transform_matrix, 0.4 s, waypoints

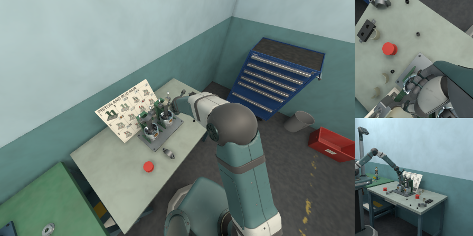R 373 602 218, 17 90 -40, 17 -43 -89, 24, tips 16 27 124, 24 66 125, 7 67 126. Base. Head 40 55. Camera -5 219 842, 44 37 -82, 64 -77 0
matrix: 0.970 0.172 0.171 0.373 -0.082 -0.431 0.899 0.602 0.228 -0.886 -0.404 0.218; gripper: 0.024; thumb: 0.016 0.027 0.124; index: 0.024 0.066 0.125; middle: 0.007 0.067 0.126
base: 0.000 0.000 0.000
head: 0.699 0.961

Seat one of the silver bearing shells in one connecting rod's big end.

matrix: 0.969 0.168 0.178 0.373 -0.090 -0.432 0.897 0.587 0.228 -0.886 -0.404 0.219; gripper: 0.025; thumb: 0.016 0.027 0.125; index: 0.024 0.066 0.126; middle: 0.007 0.066 0.126
